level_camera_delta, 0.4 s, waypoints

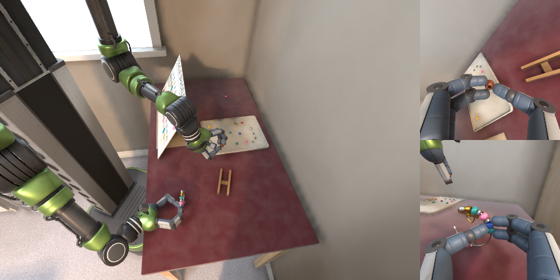R -78 668 250, 96 -1 28, 28 -16 -95, 5, tips 0 -12 129, 12 11 130, -12 11 130. L 61 589 462, 73 62 29, -34 70 -63, 5, tips 0 13 129, 12 -13 131, -12 -7 130. Base. Camera 732, 2 77 64, 100 -2 0

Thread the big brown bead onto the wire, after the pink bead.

R500500500500500502495t500503498i500495497m500496498 L452507438525558489495t500498499i500503500m500500500 B500500499
